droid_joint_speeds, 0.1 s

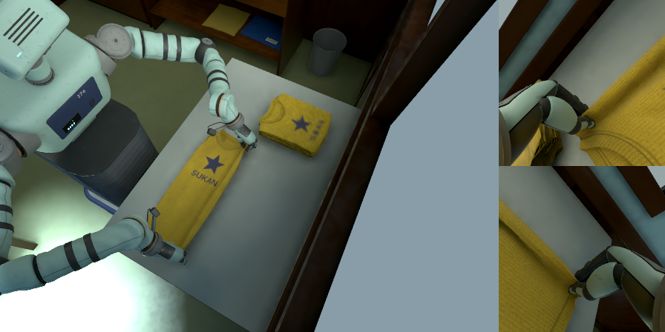R joints 88 68 -79 106 -148 71 -128, 614 -211 30, 0 -1 -100, 100 0 0, 0, tips 13 28 105, 18 40 105, 4 41 106. L joints 62 56 -40 104 69 -91 80, 618 215 30, 1 0 -100, -100 0 -1, 0, tips 13 -28 105, 18 -40 105, 3 -39 106. Torso joints 128. Base. Camera 846 -211 912, -19 38 -91, 88 47 1

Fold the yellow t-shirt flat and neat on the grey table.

[-0.02, -0.04, 0.00, -0.08, 0.01, -0.04, -0.02, 1.00, 0.000, 0.000, 0.000, 0.000, 0.000, 0.000, 0.000, 0.000, 0.000, 0.03, -0.04, 0.00, -0.12, -0.02, 0.05, -0.08, 1.00, 0.000, 0.000, 0.000, 0.000, 0.000, 0.000, 0.000, 0.000, 0.000, 0.000, 0.000, 0.000, 0.00]
